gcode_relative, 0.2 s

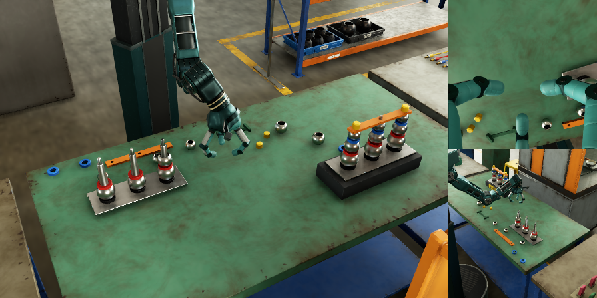R 505 -313 961, -1 0 -100, -97 -25 1, 54, tips 0 -35 140, 31 18 140, -31 18 140. Base. Camera 1148 -1167 1806, -47 63 -62, 80 60 0

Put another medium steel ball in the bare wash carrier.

G91 G1 X15.0 Y44.0 Z-10.4 A-0.3 B0.1 C6.2 S54.0
